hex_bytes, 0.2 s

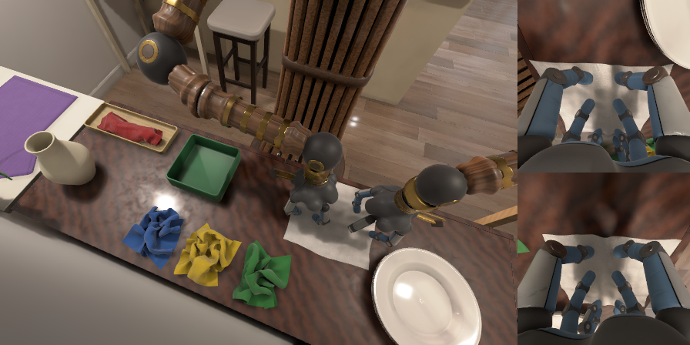R 168 706 257, 10 99 -6, 90 -6 43, 53, tips 0 -36 179, 36 0 179, 0 36 179, -36 0 179. L 334 707 210, -11 99 4, 42 8 -90, 58, tips 0 39 179, 39 0 179, 0 -39 179, -39 0 179. Base. Camera 745, 2 88 47, 100 -2 0

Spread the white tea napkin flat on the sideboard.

83E84C8457D6839807B2E8008008008008008008008008008008008007F182384D800800800B2E800800800800800800800800800800800800800800800
